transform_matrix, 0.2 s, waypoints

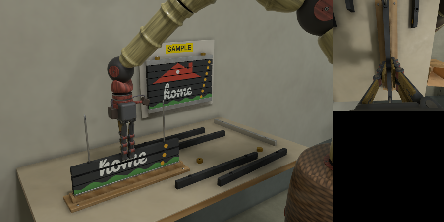R 688 183 126, 1 0 -100, -94 33 0, 14. Base. Camera 20 820 538, 59 -76 -29, -80 -61 -2
matrix: -0.330 -0.944 0.006 0.688 -0.944 0.331 0.002 0.183 -0.004 -0.005 -1.000 0.126; gripper: 0.014
base: 0.000 0.000 0.000

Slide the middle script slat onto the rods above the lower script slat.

matrix: -0.331 -0.944 0.007 0.689 -0.944 0.331 0.002 0.183 -0.004 -0.006 -1.000 0.124; gripper: 0.033
base: 0.000 0.001 0.000
